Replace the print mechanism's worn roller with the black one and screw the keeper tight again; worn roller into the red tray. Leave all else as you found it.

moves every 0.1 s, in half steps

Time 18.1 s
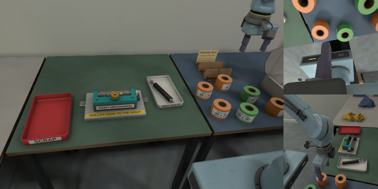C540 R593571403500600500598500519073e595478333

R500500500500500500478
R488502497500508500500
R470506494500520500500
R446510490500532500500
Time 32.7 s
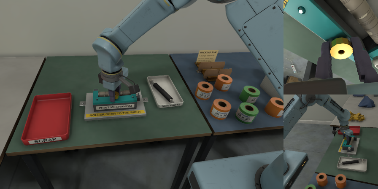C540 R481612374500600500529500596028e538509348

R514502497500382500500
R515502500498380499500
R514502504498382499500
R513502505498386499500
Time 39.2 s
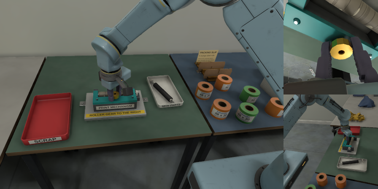C540 R480612374500600500551500586028e536509346

R513500495500382500500
R514500497500382500500
R515500500500382500500
R514500504498384499500
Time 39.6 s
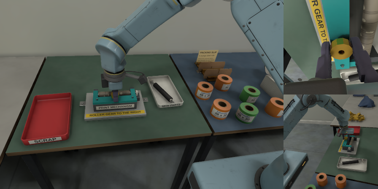C540 R483612374500600500465500594028e542509353

R512500507498384499500
R511500509500386500500
R509500510498388499500
R506500511498392499500
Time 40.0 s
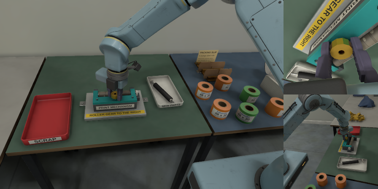C540 R485612376500600500407500537028e548511360

R503500512498394499500
R501500513498396499500
R500500511500412500500
R499500508500434500500
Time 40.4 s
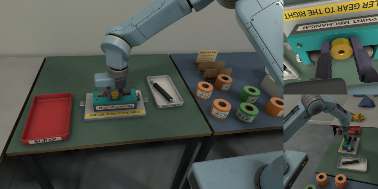C540 R485612378500600500405500468028e552514367

R498500504500462500500
R499500502500486500500
hold
hold
R502500501500500500510
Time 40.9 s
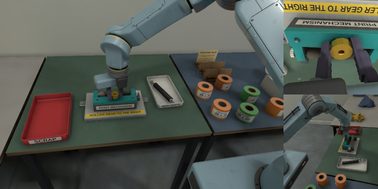C540 R485612379500600500409500458028e552515368

R504500502501504498500
R507500499501524498500
R507500494500546500500
R505500489500574500500
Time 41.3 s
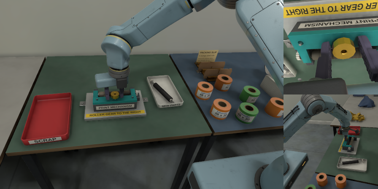C540 R486612379500600500405500469039e552514367

R502502486500594500500
R496500483502602501500
R494498484502606501500
R492500483500610500500
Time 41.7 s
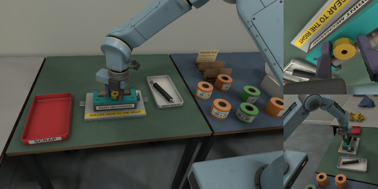C540 R486612375500600500411500546039e548510360

R490500487500612500500
R485500489501614498500
R482500492503616499500
R482500497502616501500
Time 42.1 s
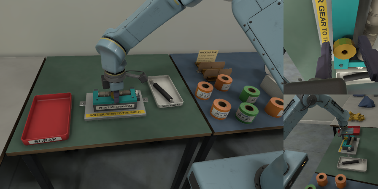C540 R483612373500600500477500597039e542509352

R482500501502618501500
R482500506500618500500
R482500506500618500500
R486500512500618500500
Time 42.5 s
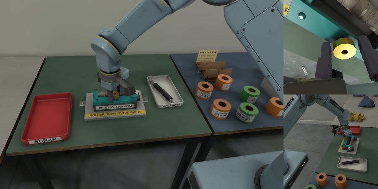C540 R479612374500600500561500580039e536509345

R487500514501618498500
R493500517501618498500
R495500517500620500500
R501500518500620500500
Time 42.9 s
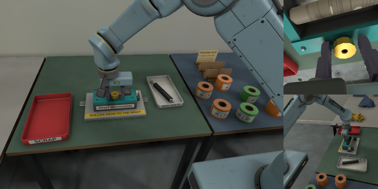C540 R477612377500600500600500503039e530511339

R505500519502618501500
R508500517502618501500
R512500514500620500500
R515502511500618500500
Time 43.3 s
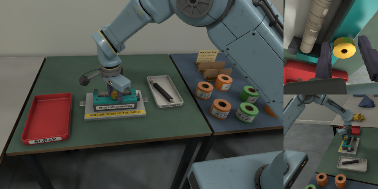C540 R479612381500600500565500424039e525513333

R516500509500618500500
R517500505500618500500
R518500499500618500500
R515500495500606500500e475514457
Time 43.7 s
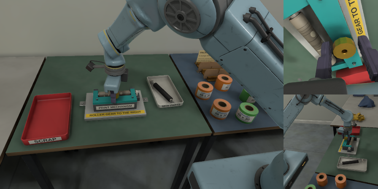C540 R483612382500600500483500402039e521515326

R511500494500582500500e479514463
R505502493500552500483e488508477
R501500494500524500500
R497498497500496500500
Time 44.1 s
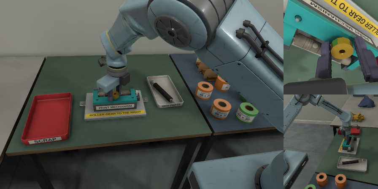C540 R484612380500600500443500418029e518517320

R496500500500468500500
R493500501500438500500
R488500502500406500500
R487500501500388500490
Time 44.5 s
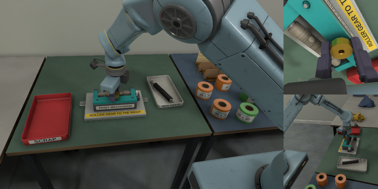C540 R482612381500600500483500402029e520515325

R486500496500382500500
R487500495500382500500
R489500491500382500500
R489500489500382500500
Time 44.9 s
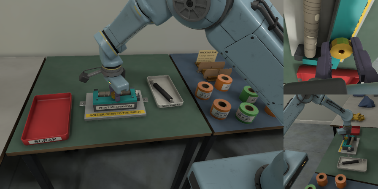C540 R479612380500600500565500424028e525513332

R492500488498382499500
R495500487498380499500
R497500486498382499500
R502500486498382499500
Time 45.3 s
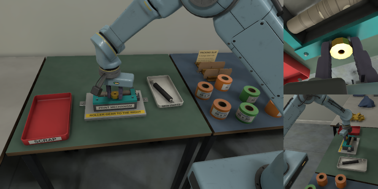C540 R478612377500600500600500503028e530511339

R504500486498380499500
R507500488500380500500
R508500491500382500500
R512500492498382499500
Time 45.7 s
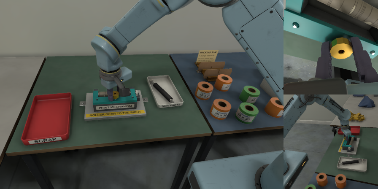C540 R480612374500600500560500580028e536509345

R513500495498380499500
R514500497498382499500
R514500502498382499500
R514500504498382499500
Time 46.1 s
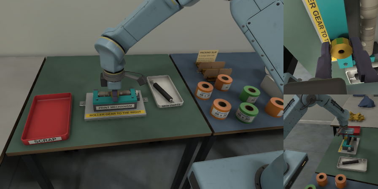C540 R483612374500600501476500597028e542508353

R512500507498384499500
R509500508498388499500
R507500509498390499500
R506500511498390499500
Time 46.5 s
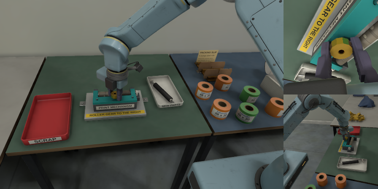C540 R485611376500600501411499546028e548510360

R503500512496392498500
R502498512496396498500
R499496508498412499500
R499494506500432500500
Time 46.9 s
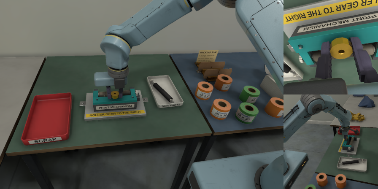C540 R485611378500600500403500474028e551514367

R498494504500462500500
R500494500500486500500
hold
hold
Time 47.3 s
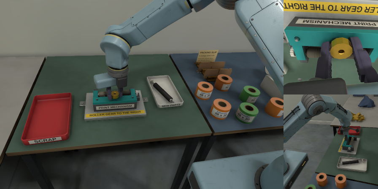C540 R485611379500600500410500457028e552515368

R502496501500500500510
R504500502498504499500
R507500499500524500500
R508504497501548498500
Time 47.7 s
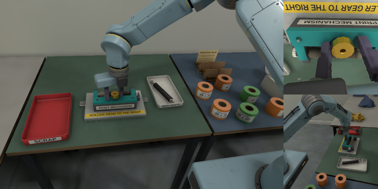C540 R485611379500600500407500464039e552514368

R505500489501574498500
R502502486500594500500
R499500482502604501500
R494498482502606501500
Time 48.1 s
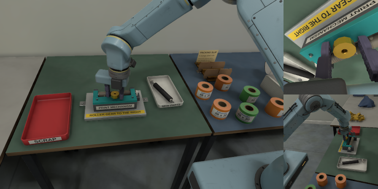C540 R486611376500600500404500528039e549511362

R491500485501608498500
R488500486501610498500
R485500489502614501500
R483500493502618501500
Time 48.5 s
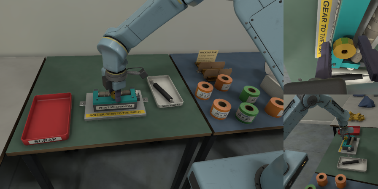C540 R484611373500600500456500590039e544508354

R482500497500618500500
R480500500501618498500
R481500503501618498500
R483500508502620501500
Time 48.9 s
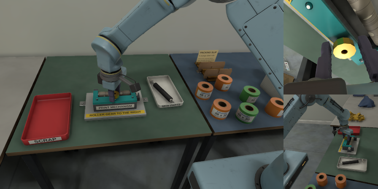C540 R480611373500600500531500595039e537509347

R486500512502620501500
R489500515501618498500
R493500517501618498500
R495500517500618500500
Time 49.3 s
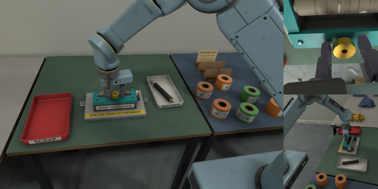C540 R477612376501600500597499524039e531511340

R499500517500618500500
R505500519500618500500
R508500517500618500500
R512500514500620500500
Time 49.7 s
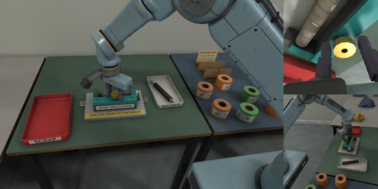C540 R478611380500600499580500440039e526513335

R515502511501618498500
R518500508501618498500
R518500503502618501500
R518500499502620501500
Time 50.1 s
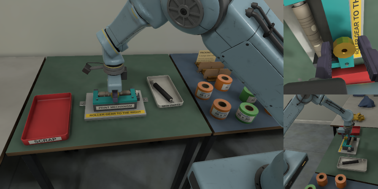C540 R482612382500600500504500400039e522514328

R515500495500608500500
R511500494500582500500
R507500494500552500483
R501500494500522500500
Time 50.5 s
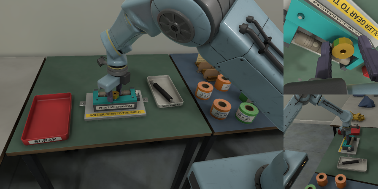C540 R484612381500600500445500417037e519516321

R497500497500496500500
R496500500500468500500
R493500501500438500500
R488500502500406500500
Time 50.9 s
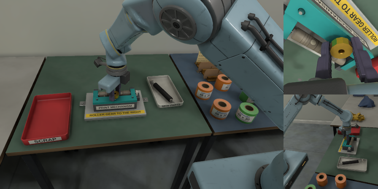C540 R483612381500600500464500407029e520515323

R487500501500388500490
R486500498500380500500
R485500494500380500500
R488500493500382500500
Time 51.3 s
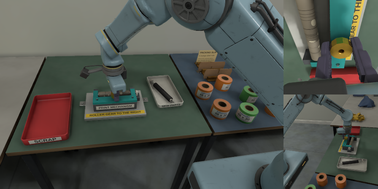C540 R480611380500600500547500412028e525513331

R489500489498382499500
R492500488498380499500
R495500485498380499500
R497500486498382499500
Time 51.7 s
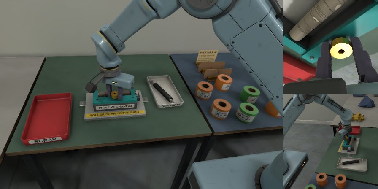C540 R478611378500600500598500481028e529511338

R502500486498382499500
R504500486498382499500
R507500488498382499500
R511500489498382499500
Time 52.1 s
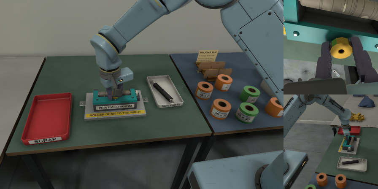C540 R479611375500600500576500565028e535509344

R512500492498382499500
R513500495498382499500
R514500497498382499500
R514500502498382499500
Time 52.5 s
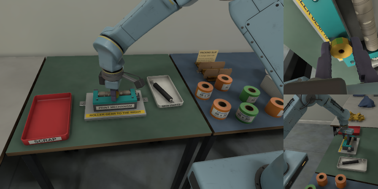C540 R482611374500600500498500600028e541508351

R514500504498382499500
R512500507498384499500
R511500509496386498500
R509500510496388498500
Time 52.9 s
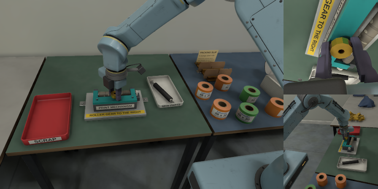C540 R484611375501600500422500563028e547510359

R505502513497392501500
R503500512499396502500
R501500513498396499500
R500496511498412499500
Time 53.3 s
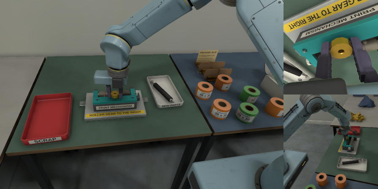C540 R485611378500600500401500489028e551513366

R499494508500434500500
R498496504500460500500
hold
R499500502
